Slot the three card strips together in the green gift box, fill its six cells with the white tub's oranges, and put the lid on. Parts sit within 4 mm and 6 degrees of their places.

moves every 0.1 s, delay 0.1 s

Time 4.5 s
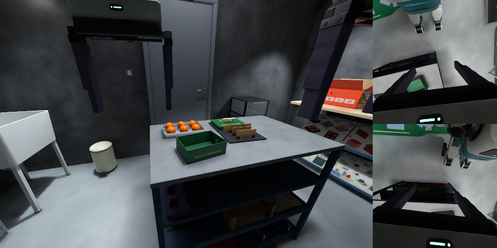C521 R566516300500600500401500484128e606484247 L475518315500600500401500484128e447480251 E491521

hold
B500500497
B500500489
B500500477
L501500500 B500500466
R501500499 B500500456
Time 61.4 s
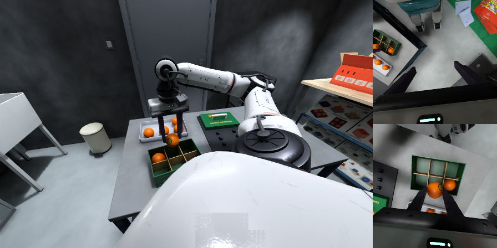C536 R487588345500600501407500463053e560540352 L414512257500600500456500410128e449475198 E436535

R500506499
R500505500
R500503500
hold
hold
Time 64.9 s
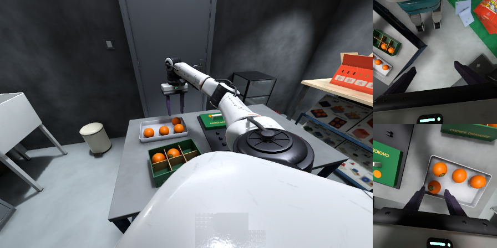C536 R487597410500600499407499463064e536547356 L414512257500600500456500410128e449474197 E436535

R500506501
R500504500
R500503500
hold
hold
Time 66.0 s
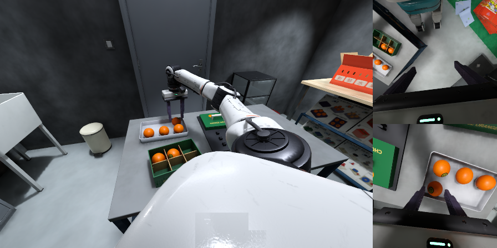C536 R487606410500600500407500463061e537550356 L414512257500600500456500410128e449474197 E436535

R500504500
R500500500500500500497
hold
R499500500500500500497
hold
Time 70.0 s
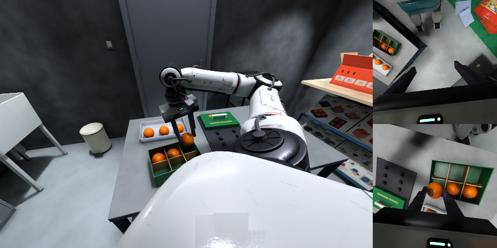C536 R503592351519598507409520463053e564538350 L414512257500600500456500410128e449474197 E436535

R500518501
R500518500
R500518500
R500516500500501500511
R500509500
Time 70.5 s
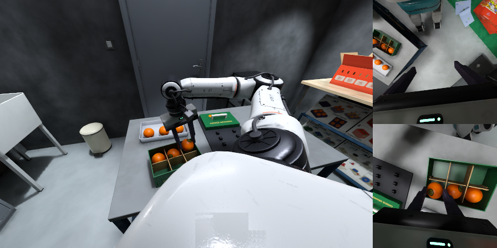C536 R503602351519598507409520463053e565538350 L414512257500600500456500410128e449474197 E436535

hold
hold
hold
hold
R499487500500499501500
R495475502500499502500
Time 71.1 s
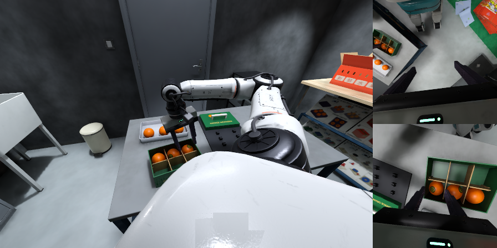C536 R503603351519598507409520464064e565538350 L414512257500600500456500410128e449474197 E436535

R486475507499500503500
R476481513498500504500
R466491521498500504500
R458499526499500504500e464516512
R454503527499500504500e461514510
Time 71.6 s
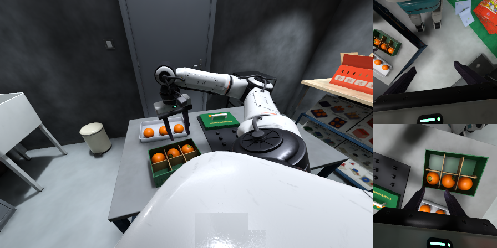C535 R493592357513599505408514463064e557542353 L414512257500600500456500410128e449474198 E436535

R454503528499500504500e458511508
R454503528499500504500
R454503528500500505500
R454504528500499505500
R456503527500499505500
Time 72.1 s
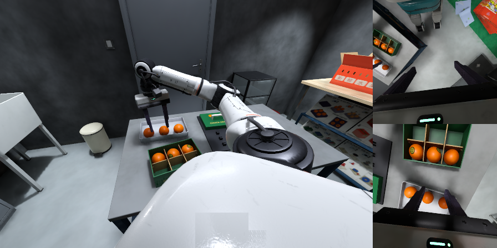C536 R468593372506600501407506463064e534548356 L414512257500600500456500410128e449474198 E436535

R464504522500500504500
R474506517
R485507511502500502500
R493507505
R498507502501500501500
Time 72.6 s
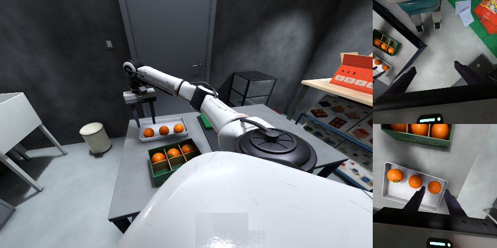C536 R451596382501600500407500462064e518549355 L414512257500600500456500410128e449474198 E436535

R499507501
R500505501
R500503500
R500502500
hold
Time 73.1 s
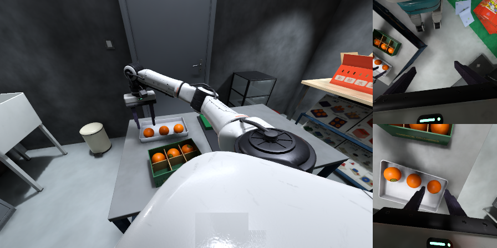C536 R450599382500600500407500462064e518550355 L414512257500600500456500410128e449475198 E436535

hold
hold
R501509501
R502519502499501500497
R502524501
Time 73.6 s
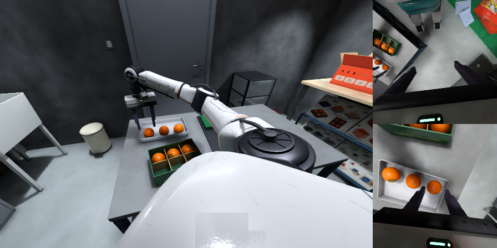C535 R451602383500600500407500462064e519551355 L414512257500600500456500410128e449475198 E436535

R501522501
R500513500
R500504500501500500497
hold
R500500500500500500497
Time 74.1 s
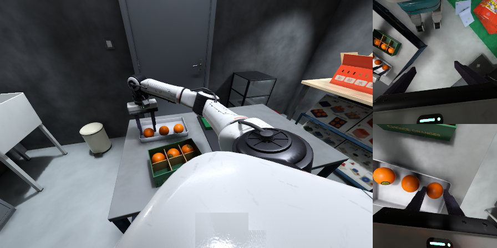C536 R451609383500600500407500463058e520554355 L414512257500600500456500410128e449475198 E436535

R500500500
R500500500500500500497
hold
R500499500500500500497
R500499500500500500497
R500500500500500500497
hold
R500500500500500500497
R500497500
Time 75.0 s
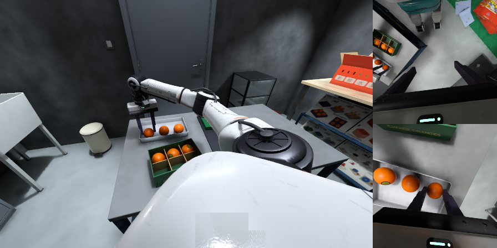C536 R451609383500600500407500463053e520554355 L414512257500600500456500410128e449475198 E436535

R500487500
R500474499499500501500
R501461496497500502500
R503455492495499502500
R508461481495499502500e511483503
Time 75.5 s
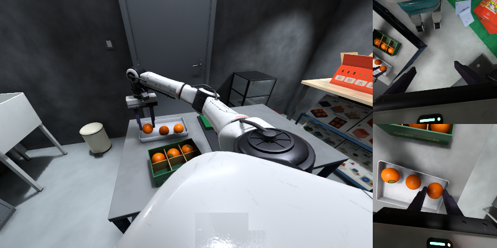C536 R451599382499600498407498463053e519550355 L414512257500600500456500410128e449475198 E436535

R514473468495500502500e524483505
R520486458494500502500e532491504
R523496452494499502497
R523500450494499502500
R523500449493500502500
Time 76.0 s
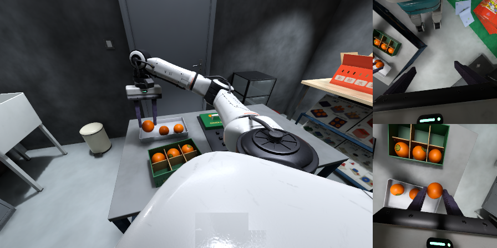C536 R459586364494599489408490462053e533544357 L414512257500600500456500410128e449475198 E436535

R523500449493500502500
R523500449494499502500
R524500449494499501500
R523500451493500501500
R518501460494500501500
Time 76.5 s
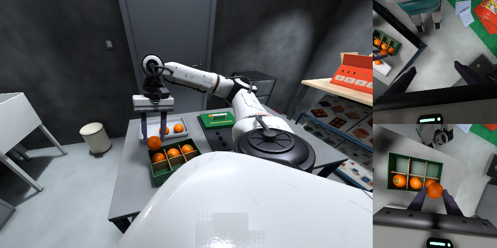C536 R472586337490597480409483463053e550543355 L414512257500600500456500410128e449475198 E436535

R513503471496499501500
R507506483
R504507492498500500500
R501506497
R500506499
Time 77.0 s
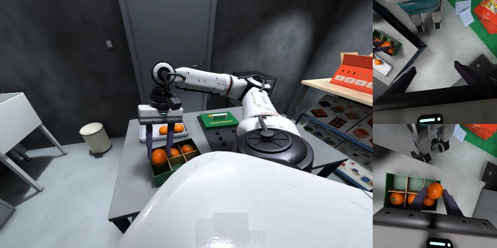C536 R478588323489596474409480463053e558541352 L414512257500600500456500410128e449475198 E436535

R500505499
R500503500
R500501500
hold
R500500500
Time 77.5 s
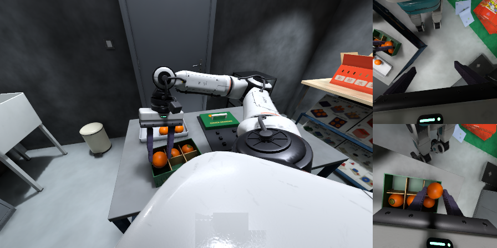C536 R478590323489596474409479463053e559541352 L414512257500600500456500410128e449475198 E436535

hold
R500502500
R500511500
R500520500
R501525500
R501524500501500501511
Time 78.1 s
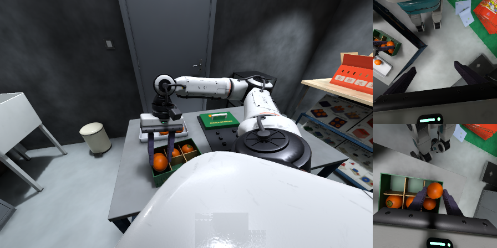C536 R478597323489596474409480463053e559541352 L414512257500600500456500410128e449475198 E436535

R500514500
R500504500
hold
hold
hold
R500487503501500499500
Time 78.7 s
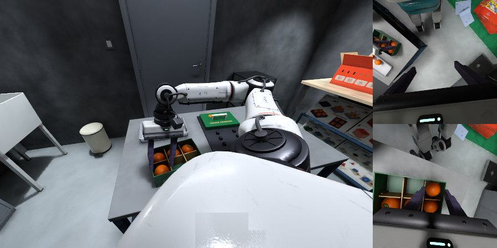C536 R478602323488596474409479463064e561541351 L414512257500600500456500410128e449475198 E436535

R499475507503500498500
R498475518504501498500
R497483530505501497500
R495493543505500497500
R493500551505500497500
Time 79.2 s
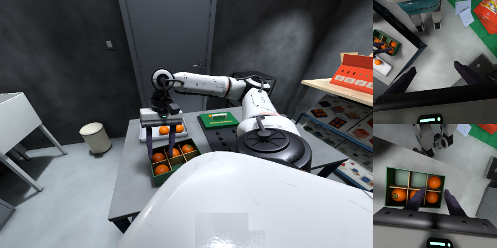C535 R478592331491598480408484463064e557542353 L414512257500600500456500410128e449475198 E436535

R494503555506500497500
R494504556507500498500
R493504556506501498500
R493504556506501497500
R494504556507500497500
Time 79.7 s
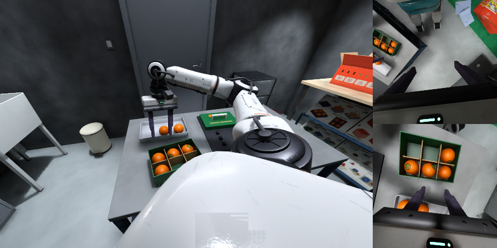C535 R474593360496599489408492463064e549545355 L414512257500600500456500410128e449475198 E436535

R494504554507500498500
R495504544506500498500
R496506531505500498500e487498501
R497507519e494499500
R499507510e498501500
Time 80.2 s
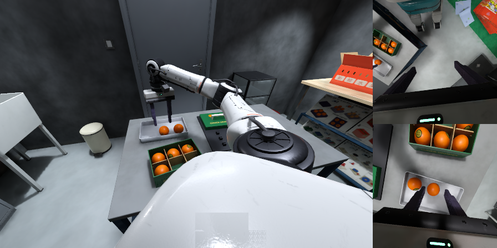C536 R472596385501600497407500462064e538546356 L414512257500600500456500410128e449474197 E436535

R499507504
R499506501
R500505500
R500504500
R500502500
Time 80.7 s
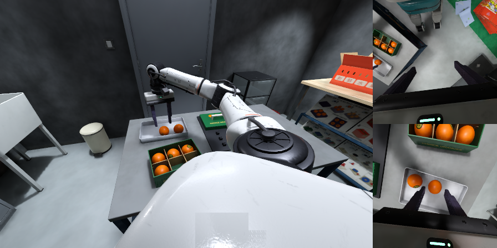C536 R471599388501600499407500462064e537547356 L414512257500600500456500410128e449474197 E436535

hold
hold
R500509499501501501500
R499519499502501501497
R499523500
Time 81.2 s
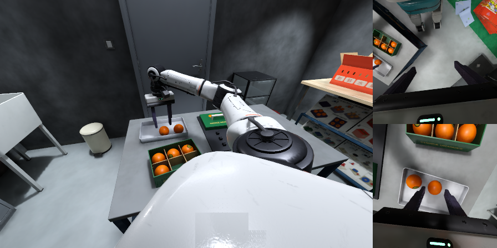C535 R471603387500600500407500463064e538548356 L414512257500600500456500410128e449474197 E436535

R500521501
R500513500
R500504500500500500497
R500500500
R500500500500500500497
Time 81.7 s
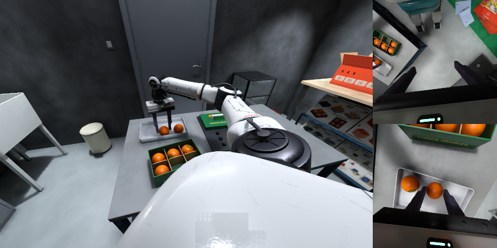C535 R471610387500600501407500463058e539550356 L414512257500600500456500410128e449474197 E436535

hold
R500500500500500500497
hold
R500499500500500500497
R500499500500500500497
R500499500500500500497
hold
R500500500500500500497
R500498500
R500488500
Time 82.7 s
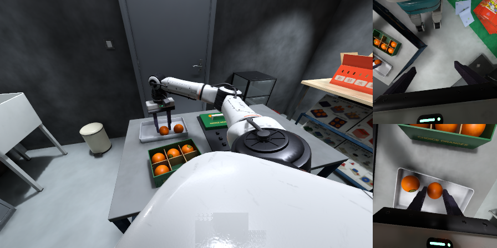C536 R471610387500600501407500463053e539550356 L414512257500600500456500410128e449474197 E436535

R500475499499500500500
R501463497498500500500
R503457493497500499500
R507462482496500498500
R511472470496500498500
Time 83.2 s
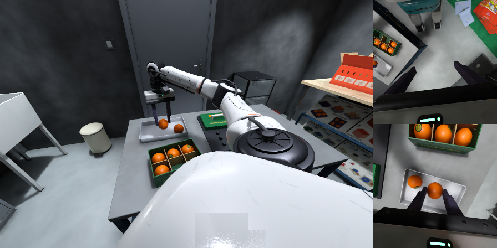C536 R472595386500600498407500463053e537546356 L414512257500600500456500410128e449474197 E436535

R516484461496500498500
R519494454495499498500
R520499450495500498500
R520500450495500498500
R520500450495500498500
